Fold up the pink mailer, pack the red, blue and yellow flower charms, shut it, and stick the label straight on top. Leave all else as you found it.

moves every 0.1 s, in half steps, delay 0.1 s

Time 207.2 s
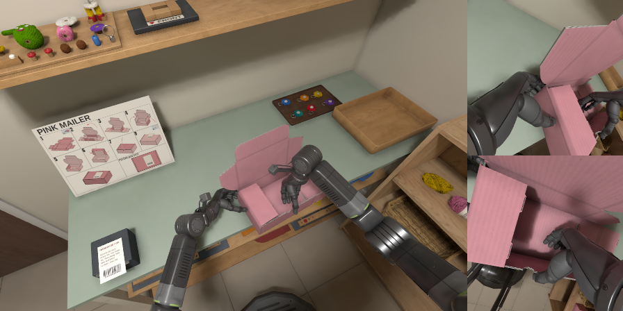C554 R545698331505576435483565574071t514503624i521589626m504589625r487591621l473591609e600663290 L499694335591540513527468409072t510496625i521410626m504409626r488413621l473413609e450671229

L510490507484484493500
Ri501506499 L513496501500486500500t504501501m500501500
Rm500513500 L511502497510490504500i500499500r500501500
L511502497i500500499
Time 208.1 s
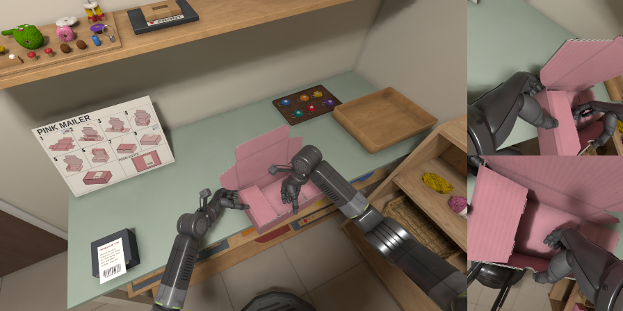C554 R545698331505576435483564575071t515504624i521590625m504590625r487591621l473591609e600663290 L500692336590538520536462415077t514501624i521411625m504408626r487413621l473412609e450671228

R515494478521506509500 L507508498t501499500
R516484477530506515500 Lm500501500
R514478480534508516500t499499501i500497501m500506500 L503504497
R505472486534508516500t498498500i500495501m500495500
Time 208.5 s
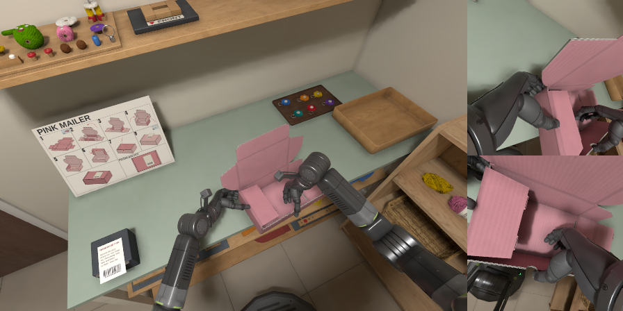C554 R546697329499584446482553583075t517507624i521595624m504600625r487590622l473591608e607668284 L500693336590538520535461415078t517503624i521410626m504409626r487413621l473412609e450671227

R498468487536508517500t498498500m500490500
R491468489536506517500m500490500
R487468488534506516500
R483472486536508515500
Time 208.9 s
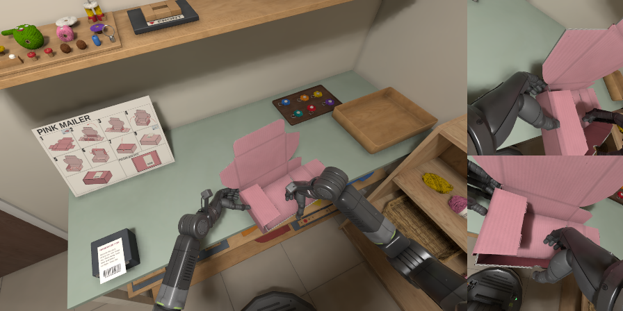C554 R546691327486594469482528594071t515505624i521590625m504592625r487590622l473592608e615672276 L500693336590539520536461415079t517503624i521410626m504409626r487413621l473412609e450672227

R480476484536508515500
R477482481536508517500
R474488478536506517500
R464494471536506515500
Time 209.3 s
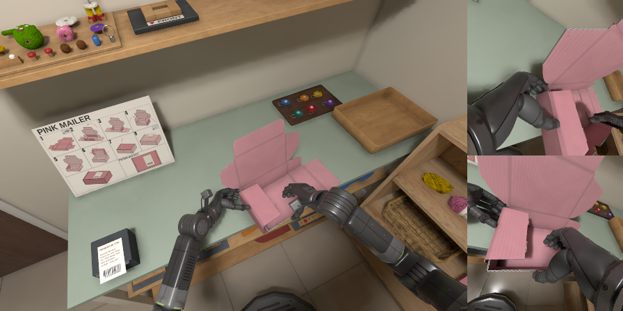C554 R541687325474597495486501599070t515505624i521590625m504590625r487590622l473592608e618676268 L500693335590539520536461415079t517503624i521410626m504409626r487413621l473412609e450672227

R452498463536508515500
R441500455536508517500
R438500452534508516500e471526431
R455498466523504511500e478516454
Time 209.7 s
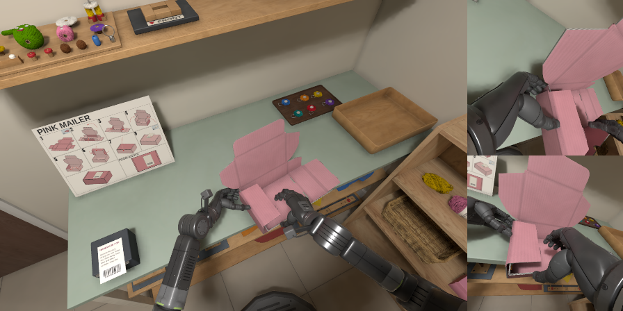C554 R532686319464591520491475597070t515505624i521590625m504590625r487590622l473592608e616682255 L500693335590539520536461415079t517503624i521410626m504409626r487413621l473412609e450672227

R480498486e490506482
hold
R500500503500500500500
R501500501
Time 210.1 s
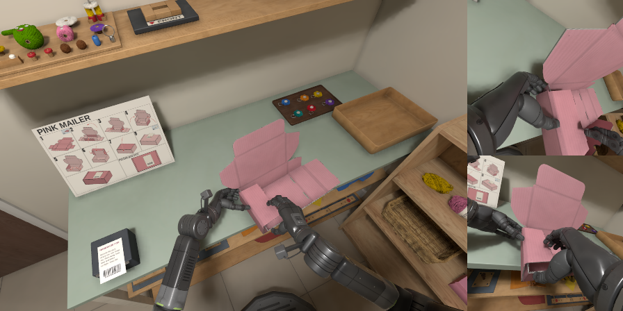C554 R525685315460587530494465594071t514504624i521590625m504590625r487590622l473592608e613684249 L500693335590539520536462415078t517503624i521409626m504409626r487413621l473412609e450671227

hold
R500508506494502500500t502501501
R499520516482502499500
R498530523472500498500
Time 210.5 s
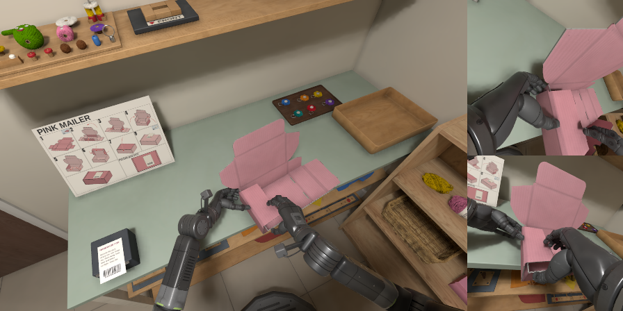C554 R525687316461588526495470595072t515502625i521590625m504590625r487590622l473592608e612684250 L500693335590539520536462415078t517502624i521409626m504409626r487413621l473412609e450671227

R496530524467496497500t501501500r500499500l500499500
R494526521465492497500t500508500i500496500m500498500r500495500l500495501
R493520516465488497500t500516500i500492500m500496500
R493518510465486497500t501522499i500490500m500495500
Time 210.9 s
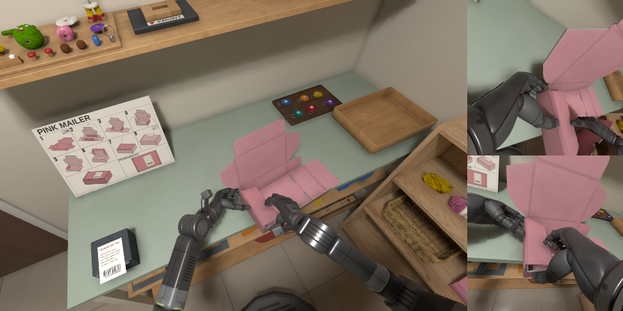C554 R525692320462592503490493599066t515505625i521586625m504587624r487586622l473587609e608682258 L500693335590539521536462415077t516501624i521409626m504409626r487413621l473412609e450671227

R492520506463484495500t500513500i500495500m500499500
R489524500467484494500i500494500m500496500r500495500l500495500
Rt501506500i500496501m500498501 L500500503i500502500
R488528492486494495500t502504500i500497501
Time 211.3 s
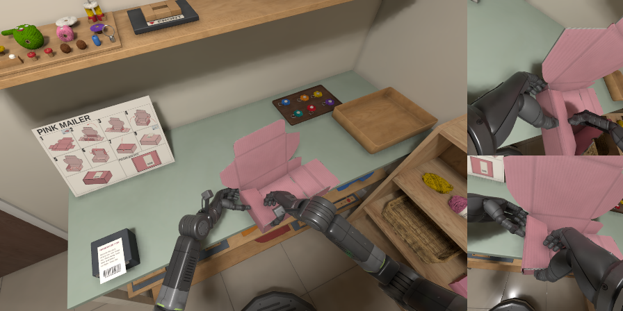C554 R525691321463592487483507598060t514509625i521584624m504584624r487582622l473583609e607680265 L500693335590539521536462415078t515501624i521408626m504408625r487413621l473412609e450671227

Rt502503500i500499501m500500501
Rt502503500
Rt501502500i500500501
Rt501502500m500501501 Li500504500m500494500r500494500
Rt501502500 Li500508501m500492500r501492500
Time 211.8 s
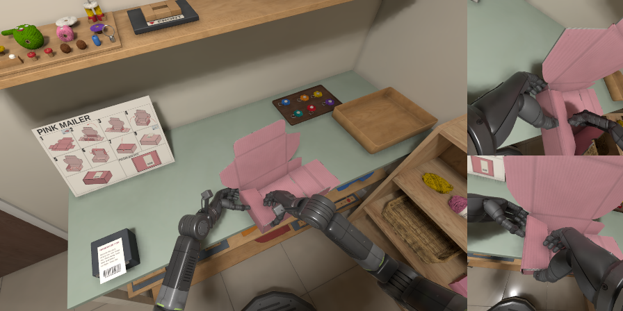C554 R525691321463592486483508598061t514507625i521583625m504583625r487580622l473582609e606679265 L500693335590539521536462415078t515501624i521408626m504408625r487413621l473412609e450671227

Rt501501500i500501501 Lm500492499r501492499
Lm500492499r500493499
Lr500495500
Li500506500m500497500
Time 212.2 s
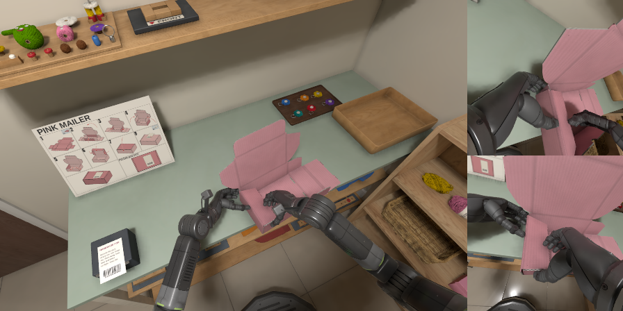C554 R524691321463592486483508598062t514506625i521583625m504583625r487580622l473582609e606679265 L500693335590539521536462415083t515501624i521409626m504397625r488402621l473412609e450671227

Lm500498501r500497500
Lr500497500
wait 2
R493524487503500497500
R494518486513504498500e514508477
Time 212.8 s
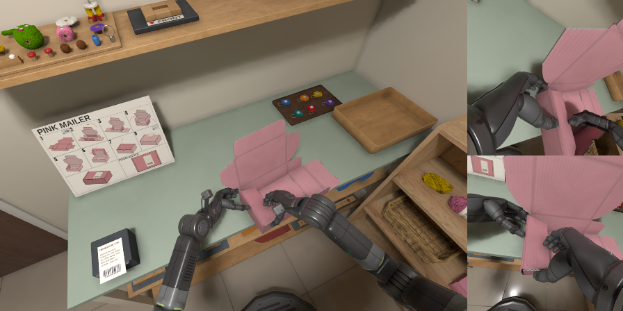C554 R524691321463592486483508598062t514506625i521583625m504583625r487580622l473582609e606679265 L500693335590539521536462415085t515501624i521409626m504394626r488398621l473412609e450671227

R497512486520506499500
R498504490524508501500
R501496493528510502500
R503490494527508503500
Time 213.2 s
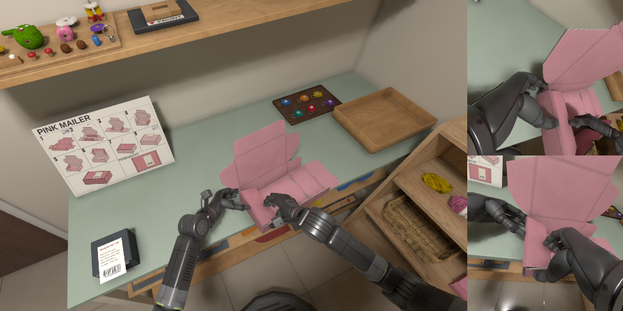C554 R524692320462593502488493599063t514506625i521584626m504584625r487580622l473582609e609681260 L500693336590539521536462415085t515502624i522410626m504394626r488398621l473412609e450671227

R501492496517506502500
R501496499507502501500
hold
hold
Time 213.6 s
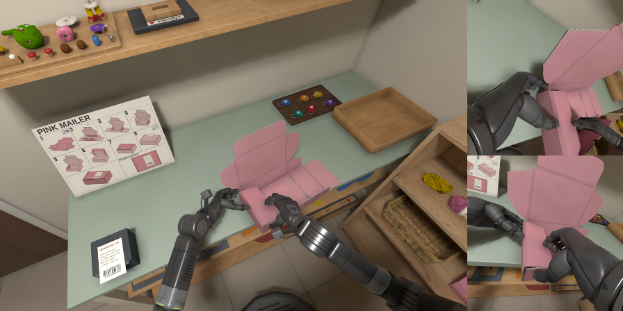C554 R524690320461591515492480598064t513505624i521584626m504584626r487580622l473582609e610683255 L500693335590539520536462415085t515502624i522410626m504394626r488398621l473412609e450671227

hold
Li499508500r500497500
hold
hold
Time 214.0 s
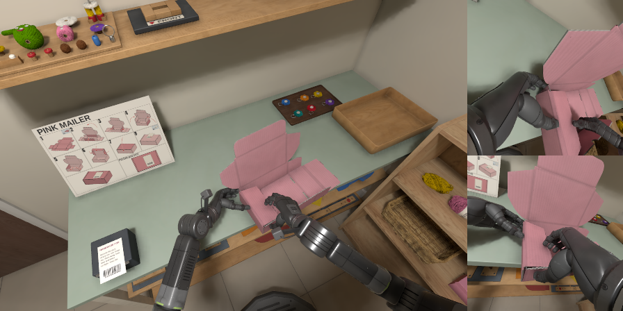C554 R524690320461591515492480598064t513505624i521584626m504584626r487580622l473582609e610683255 L500693336590539520536462415084t515502624i521412626m504394626r488396621l473412609e450671227

Li500506500r500497500
hold
Lr500497500
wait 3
L506498497r500499500
L510498495
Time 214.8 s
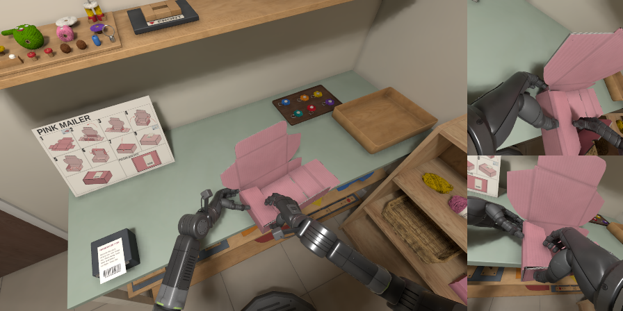C554 R525690320461591515492480598064t513505624i521584626m504584626r487580622l473582609e610683255 L500693336590539520536462415084t515502624i521413626m504394626r488391621l473412609e450671227

L511498491
L511500491
hold
Lt500501500
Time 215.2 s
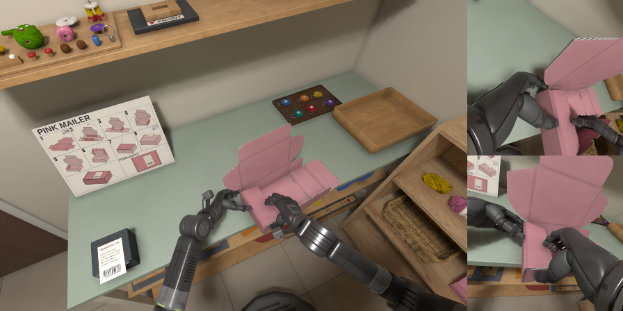C554 R525690320461591515492481598065t512504624i521584626m504584626r487580622l473582609e610683255 L501693335590539521536462415082t515501624i521413626m504394626r488390621l473412609e451672226

hold
hold
R500500500497502500500 L507500493
R503502500494502500500m500501500 L508500491
R501504501489500500500 L508500491
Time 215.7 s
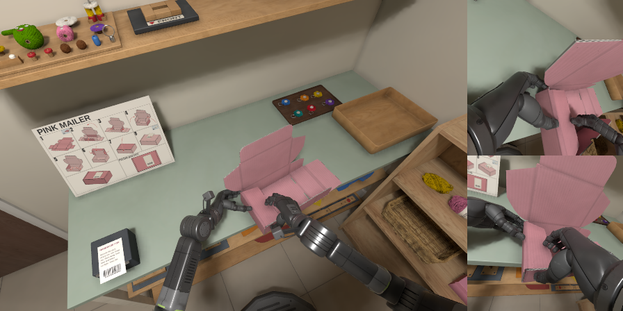C554 R525691320462591514492482598065t512504624i521584626m504584626r487580622l473582609e610683255 L502693334590539521536462415083t515502624i521413626m504394626r488390621l473412609e451672226

R500508503482498499500
R497510506477496498500
R496512504474494498500 L506502497
R497508503482496499500
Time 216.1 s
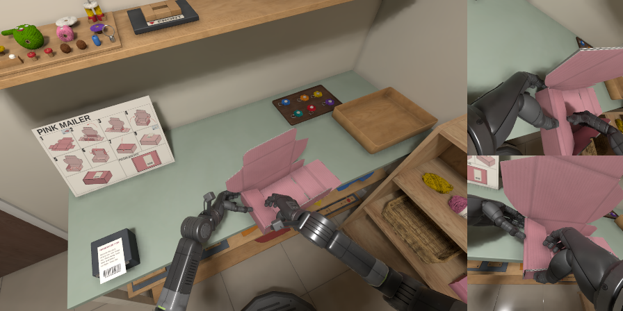C554 R525693320463593499490497599066t513504624i521584626m504585626r487580622l473582609e608681259 L502693333590539521536462415083t515502624i521413626m504394626r488390621l473412609e451672225

hold
hold
L503500497
hold
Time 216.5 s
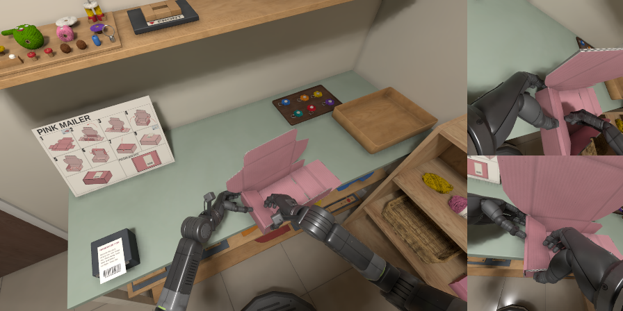C554 R525693320463593495489501599066t513504624i521584626m504585626r487580622l473582609e608681260 L502693333590539521536462415083t515502624i521413626m504394626r488390621l473412609e451672225

R499504499493496499500
R497508497479490496500 L504502498
R496512499469484495500
R493512502467480494500 L506504500
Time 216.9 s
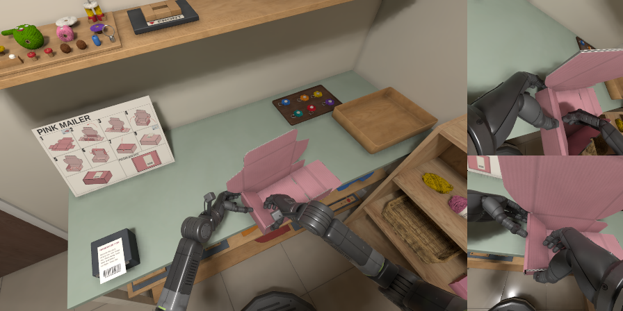C554 R524694319465592485485510598065t513505624i521585626m504585626r487580622l473582609e607680262 L503693333590539521536462415083t515502624i521414626m504394626r488390621l473412609e451672225

R490510502471474492500
R487508499476470494500
R490504499484474496500
R496500499493486499500
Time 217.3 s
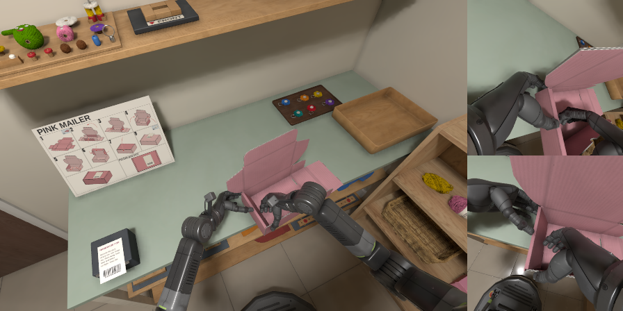C554 R523697319474589462468529590066t514504624i521585626m504585626r487580622l473582609e603677271 L503693333590539521536462415083t516503624i521414626m504394626r488390621l473412609e451673225

hold
R500498500
hold
R499498499500498500500
R496498496501492501500
R493498493504486501500
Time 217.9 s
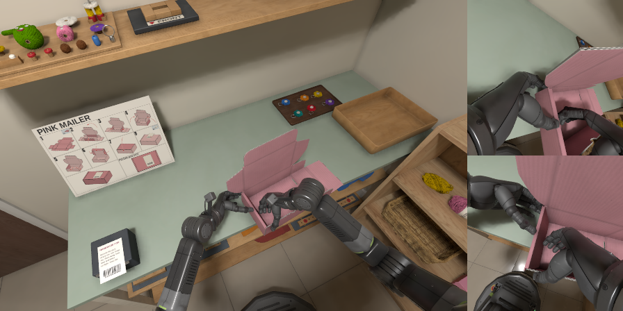C554 R523697319476588460465531588066t514504624i520585626m504585626r487580622l473582609e602676273 L503693333590539521536462415083t516503624i521414626m504394626r488390621l473412609e451673225

R491498492504484501500
R488498492504482501500
R488498492503484503500
R490498493503486503500
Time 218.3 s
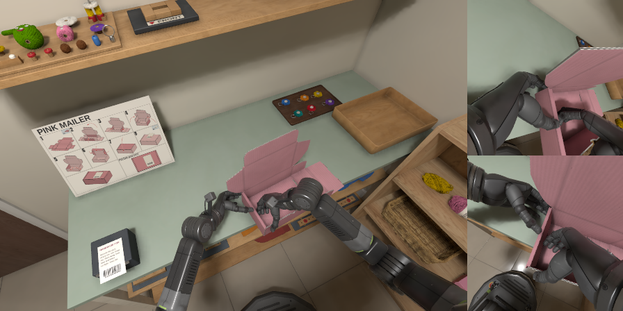C554 R521697317480589459455529585066t514504624i520585626m504585626r487580622l473582609e602675274 L503693333590539521536462415084t516503624i521414626m504394626r488390621l473412609e451673225

R493498496
R496498499501496501500
hold
R499498499
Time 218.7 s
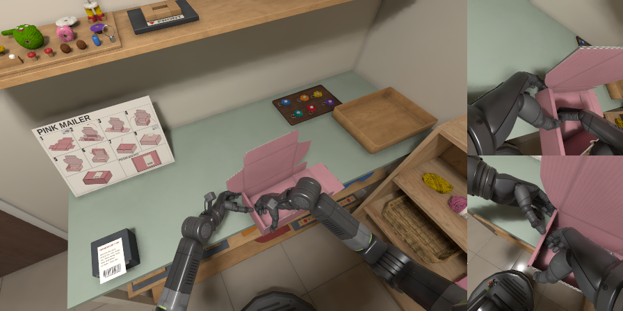C554 R520696317481589459450527582066t514504624i520585626m504585626r487580622l473582609e602675275 L503693333590539520536462415084t516503624i521414626m504394626r488390621l473412609e451672226

hold
R499500499
R497502497
R497506497
R497508497
R497508497
R497510497
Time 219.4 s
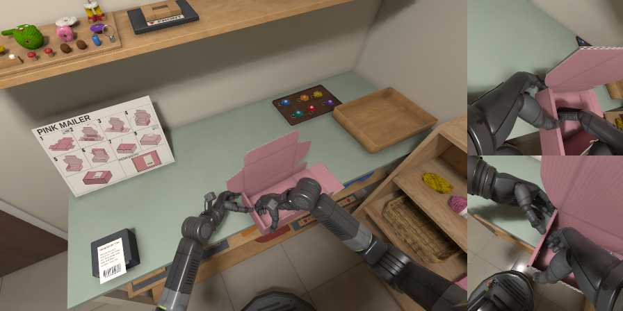C554 R520697317481589459450527582067t514503624i520584626m504585626r487580622l473582609e602675274 L503693333590539520536462415084t516503624i521414626m504394626r488390621l473412609e451672226

R497510497
hold
hold
R500504500 L501498501489498497500
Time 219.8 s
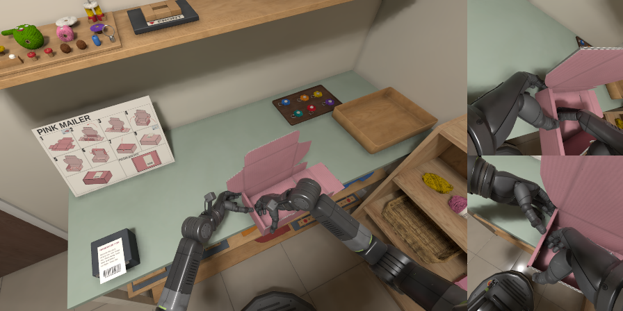C554 R520698317481589459450527582068t515502624i520584626m504585626r487580622l473582609e602675274 L503693333590539521536462415084t515503624i521414626m504394626r488390621l473412609e451672226

R503502500 L503496503480496495500
L507496501484488499500e500498511
L510498498496482507500
R500504500 L510502495510484512500
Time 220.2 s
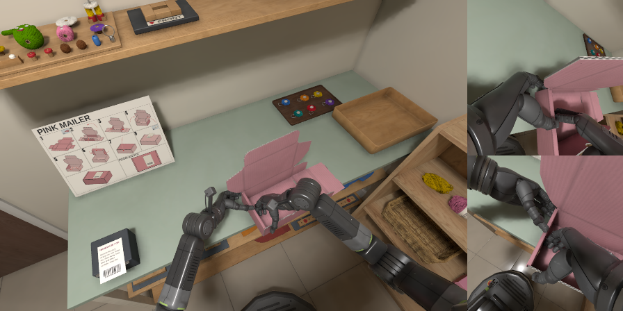C554 R520698317481589459450527582068t516502624i520584626m504585626r487580622l473582609e602675274 L503692334589540522540454421083t515502624i521415626m504394626r488390621l473412609e451672227

R499506499 L508506494522492512500
L505508494519498509500
Lt496499500i500502500
Lt494499500
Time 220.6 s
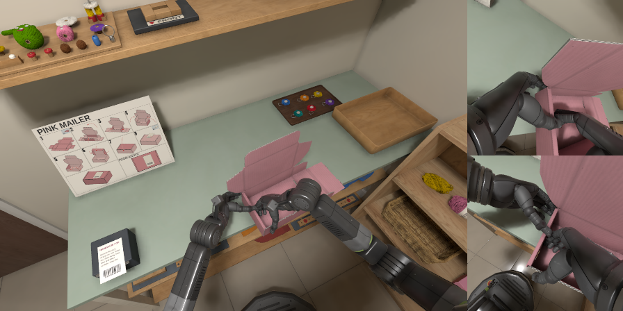C554 R520698317481589459450527582068t516502624i520584626m504585626r487580622l473582609e602675274 L504693334585543531547465419084t520504624i521415626m504394626r488390621l473412609e453675223

Lt493500500
L501506499i500503500
R497504500 L500504500496502499500
R496500502500502500500 L497500503487504496500
R490500505500504500500 L493500507486506495500
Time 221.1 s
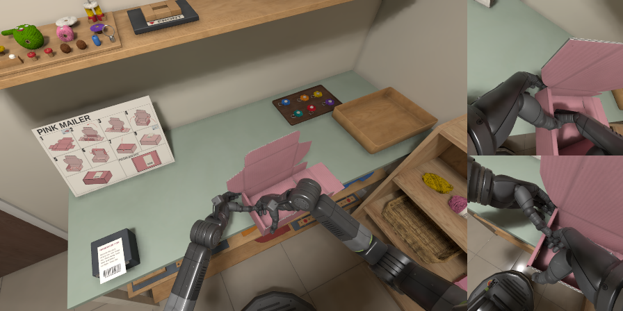C554 R520698317481589459450527582068t516502624i520584626m504585626r487580622l473582609e602675274 L504693334585542531547464419085t519505624i521414625m504394626r488390621l473412609e453674224

R482500508500508500500 L489500512491510497500
R478500509500512500500e487496507 L486500515497512500500t497499500
R476500508500512500500e490492510 L485500516500512500500
R478502509503512500500e492492512 L485500516500514500500t498499500
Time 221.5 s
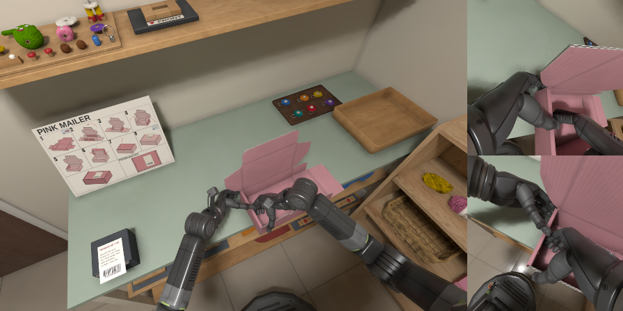C554 R517698318479589459454528584067t516502624i520584626m504585626r487580622l473582609e600675275 L502693336588542523542458420085t516504624i521414625m504394626r488390621l473412609e451671228

R478502509501514501500e489492512 L486500517500514500500
R482502508500512500500e492494509 L490500513500510500500i500504500
L495498506t498498500i499505500
hold
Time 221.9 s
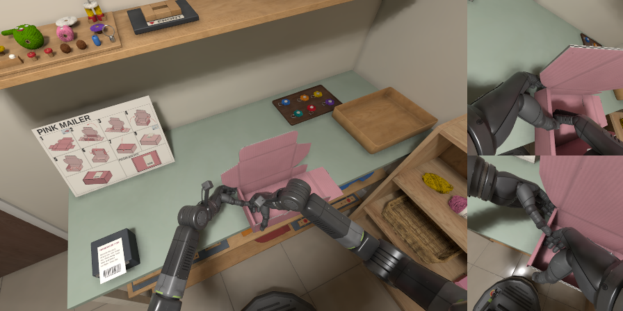C554 R513698320476589461462528588067t516502624i520584626m504585626r487580622l473582609e598673278 L499693339589542515534457416085t516504624i522414625m504394626r488390621l473412609e449668233

R500500500501500501500
hold
R503500500t500509501i501499500m500499500
R520496499t500522499i501492499m500495499
R541488500t501537495i500484498m501491498
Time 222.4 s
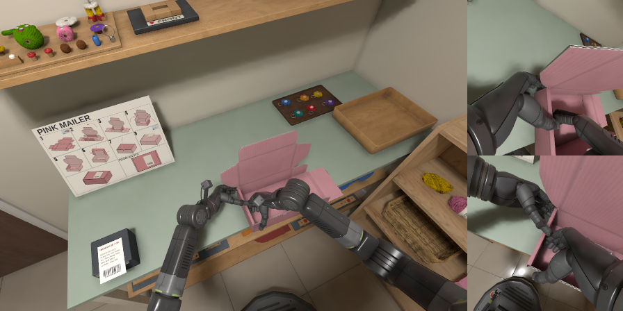C554 R513697320476589462462527588065t516504624i520584626m504584626r487580622l473582609e598673278 L499693339589542515534457416085t516504624i521414625m504394626r488390621l473412609e449668234

R555460506504504496500t502544489i500479497m501489498
R560432515508506494500t501529492i500488498m500494499
R567418528510506493500t502519494i500489498m500489499r500495500l500496500 Lt497499500
R577426537507506493500t501505499i500496500m500492500r500490500l500490500 L507500496500502500500
